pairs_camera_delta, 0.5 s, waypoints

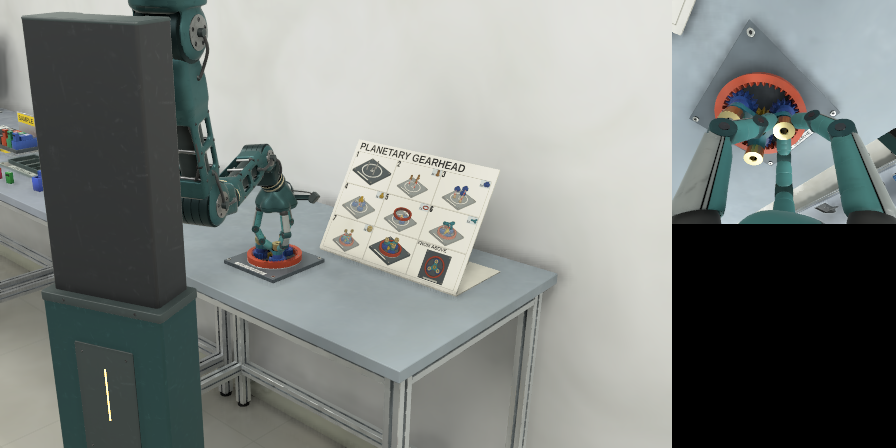R -143 49 1867, 0 94 34, -50 29 -82, 19, tips 0 -18 150, 16 9 151, -15 9 151. Base. Camera 745, 1 -94 -34

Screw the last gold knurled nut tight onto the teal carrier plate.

position x=+0 y=-2 z=+0 rotation rx=-0.5 ry=+36.4 rz=+13.3 grip=-15 thumb thumb_x=+0 thumb_y=+20 thumb_z=-11 index index_x=-25 index_y=-16 index_z=-18 middle middle_x=+23 middle_y=-14 middle_z=-16
